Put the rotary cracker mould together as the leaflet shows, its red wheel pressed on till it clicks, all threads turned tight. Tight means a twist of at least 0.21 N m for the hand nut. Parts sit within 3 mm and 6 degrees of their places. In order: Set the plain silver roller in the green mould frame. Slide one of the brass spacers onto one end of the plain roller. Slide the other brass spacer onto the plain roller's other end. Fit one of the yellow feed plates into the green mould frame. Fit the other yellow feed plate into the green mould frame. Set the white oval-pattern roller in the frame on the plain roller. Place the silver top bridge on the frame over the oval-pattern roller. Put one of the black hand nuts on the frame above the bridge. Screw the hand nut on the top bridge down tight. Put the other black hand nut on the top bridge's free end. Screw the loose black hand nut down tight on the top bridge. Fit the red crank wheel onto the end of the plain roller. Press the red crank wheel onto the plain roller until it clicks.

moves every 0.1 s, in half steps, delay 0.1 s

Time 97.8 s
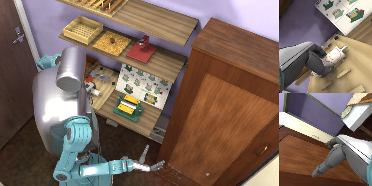C551 R540806394567486573573531439096t515488623i521606624m504606625e420822374 L432876557515594531460535415037t515478624i521426625m504426625e361796546

L511448501
L529426499i499526492
L551418493502500499500
L570422487503500497500e525520506
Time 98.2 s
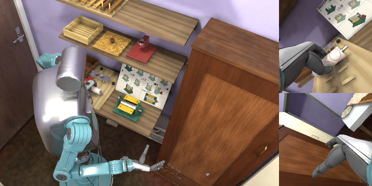C551 R540806394567486573573531439096t515488623i521606624m504606625e420822374 L437863557515594532460535415037t515479625i521427625m504427625e361793549

L578428480505500496500e535540497
L581436477504500494500
L581442472504500492500
L583448465502502493500
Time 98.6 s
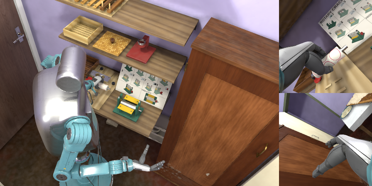C551 R540806394567486573573531439096t515488623i521606624m504606625e420822374 L454849552518592534461539416037t515479625i521427625m504427625e370804546

L586454462502502493500
L588458460502500493500e582564462
L588462455500500494500e590558461
L589466451500502494500t503462485e595550457
